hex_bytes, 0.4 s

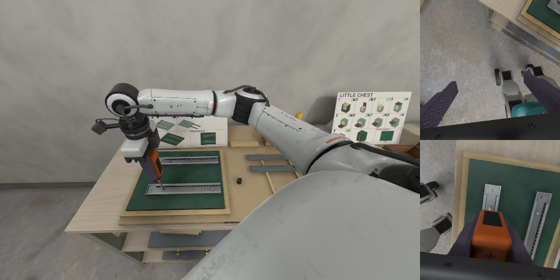R -190 398 297, 0 100 1, -2 -1 100, 42. L -350 213 -31, 0 100 0, 78 0 63, 128. Base. Head -39 41. Camera 1360, 0 66 75, 100 0 0

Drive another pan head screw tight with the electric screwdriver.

80180080A800800800C04800800800800800800000800800800800800
